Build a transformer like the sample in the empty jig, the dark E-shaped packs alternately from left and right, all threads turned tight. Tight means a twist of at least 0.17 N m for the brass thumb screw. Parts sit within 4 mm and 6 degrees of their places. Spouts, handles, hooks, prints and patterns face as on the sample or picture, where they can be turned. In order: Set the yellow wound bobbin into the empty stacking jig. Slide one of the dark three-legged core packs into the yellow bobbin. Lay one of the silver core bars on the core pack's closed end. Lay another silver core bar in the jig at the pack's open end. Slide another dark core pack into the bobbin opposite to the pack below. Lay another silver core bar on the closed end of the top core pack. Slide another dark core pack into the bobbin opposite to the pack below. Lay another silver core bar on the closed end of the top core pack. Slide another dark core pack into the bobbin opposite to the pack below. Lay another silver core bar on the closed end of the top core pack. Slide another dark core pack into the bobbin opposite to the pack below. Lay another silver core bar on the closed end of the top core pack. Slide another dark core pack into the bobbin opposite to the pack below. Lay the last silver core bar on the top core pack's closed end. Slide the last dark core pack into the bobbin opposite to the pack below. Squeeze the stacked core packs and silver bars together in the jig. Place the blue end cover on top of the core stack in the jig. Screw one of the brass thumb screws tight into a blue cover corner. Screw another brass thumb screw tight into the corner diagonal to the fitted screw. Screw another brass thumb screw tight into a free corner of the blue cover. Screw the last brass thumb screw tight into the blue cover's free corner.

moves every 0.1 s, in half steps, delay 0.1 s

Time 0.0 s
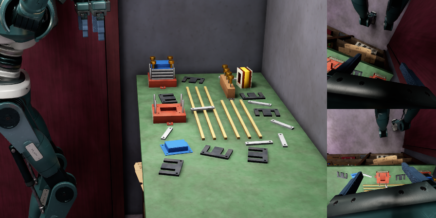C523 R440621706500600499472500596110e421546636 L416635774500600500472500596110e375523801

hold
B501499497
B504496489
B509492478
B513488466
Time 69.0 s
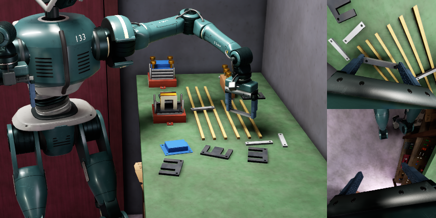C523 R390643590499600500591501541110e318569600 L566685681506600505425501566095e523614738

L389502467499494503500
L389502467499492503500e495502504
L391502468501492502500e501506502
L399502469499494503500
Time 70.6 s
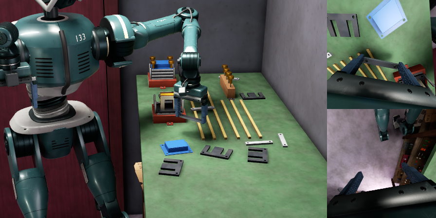C523 R393643587499600500589501545110e320568595 L523685671504600506416500554095e520613739

B524482558
B526480566
B529479573
B531478577
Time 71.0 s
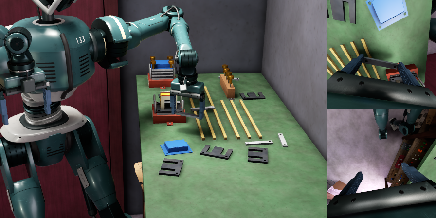C523 R407643573499600500580500560110e333568570 L520685679503600506408500539095e506613746

B532477579
B532477579
B531478576
B529479571
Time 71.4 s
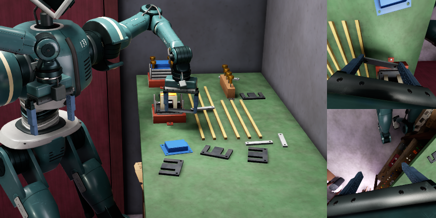C523 R428643560499600500564500577110e356568540 L514685689501600507401500516095e485613751

B526481565
B523484556
B519487546
B513490534
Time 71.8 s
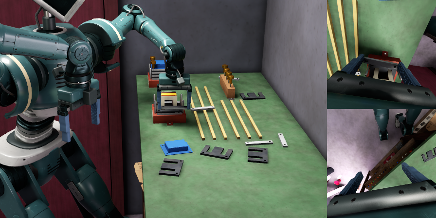C523 R447643553499600500549500587110e382568519 L508685695500600507400500498095e467613751

B508493522
hold
hold
hold
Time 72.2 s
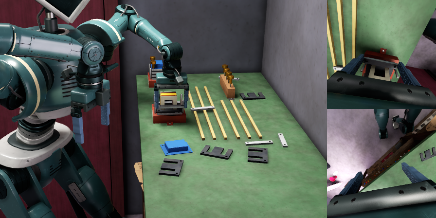C523 R453643552499600500544500590110e392568513 L506685697499600507400500493095e461613750

hold
hold
L496516499
L492530500
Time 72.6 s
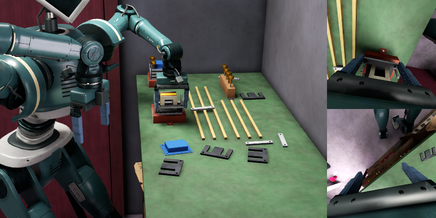C523 R452643552499600500544500590110e391568513 L506686697499600507400500493095e461613751

L493524502
L497508503502500499500
hold
hold
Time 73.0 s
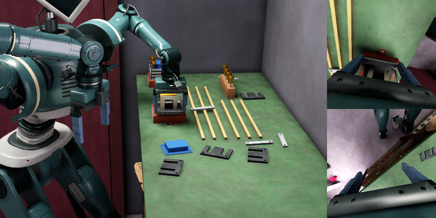C523 R453643552499600500544500590110e391568513 L505690698500600508400501493095e462613750

hold
L499500506
L499502512498500501500
L500504518
L499502520
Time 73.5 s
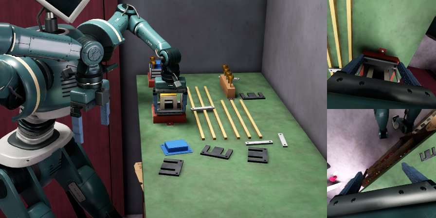C523 R453643552499600500544500590110e391568513 L505690699500600507400500493095e460612751

L498502516
L500502510
hold
hold
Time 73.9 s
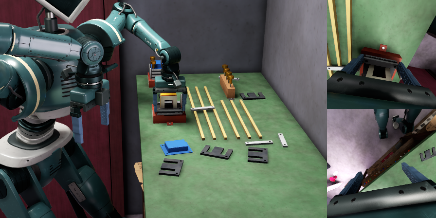C523 R452643552499600500544500590110e391568513 L505691702499600507400500493095e458611751

hold
L500500500500500500511
hold
hold
hold
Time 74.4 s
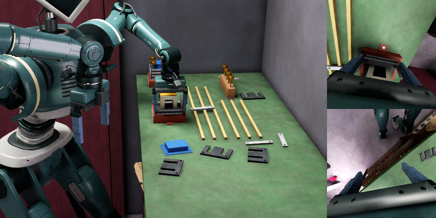C523 R453643552499600500544500590110e391568513 L505691702500600507400500493104e457611751

hold
hold
L500494498
L499484496
L500480485500506500500
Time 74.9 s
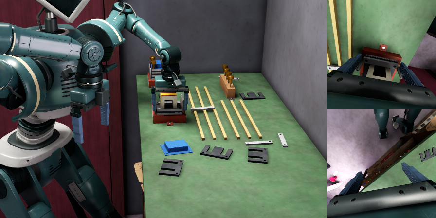C523 R453643552499600500544500590110e391568513 L505690702500600507400500493106e457611751

L502488467500516500500
L508498444500530500500
L509502424500544500500
L509500405498556501500
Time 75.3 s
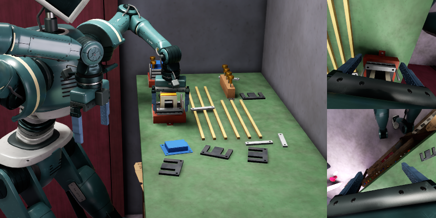C523 R452643552499600500544500590110e391568513 L506688694501600507400500509106e463613750

L510500393498562501500
L512500386496566501500
L512500386496566501500
L512500386498566501500e606538421
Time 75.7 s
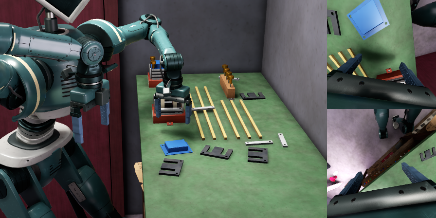C523 R453643552499600500544501590110e391568513 L508688671502600504415500552106e484621742

L510500387498566501500e599528409
L510500387498566501500
L510500387498566501500
L512500386498566501500
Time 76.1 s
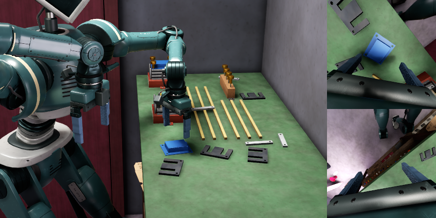C523 R453643552499600500544501590110e391568513 L510688647503600502449499586106e505628723

L512500387500564502500
L511504391500562502500
L509514399498560501500
L507524413498550501500
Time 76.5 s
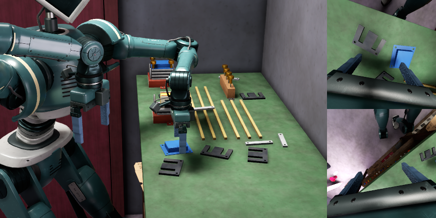C523 R453643552499600500544501590110e391568513 L513688624501600501493499600106e518632700

L506536434500538502500
L504538460500524500500
L500530484
L500520498498502500500
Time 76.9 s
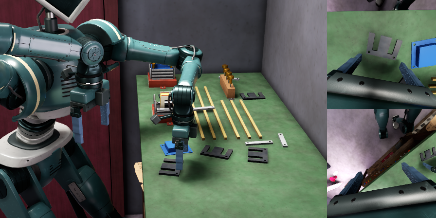C523 R453643552499600500544501590110e391568513 L514695611501600501518499598106e521635686

L500508500
hold
hold
L500510502
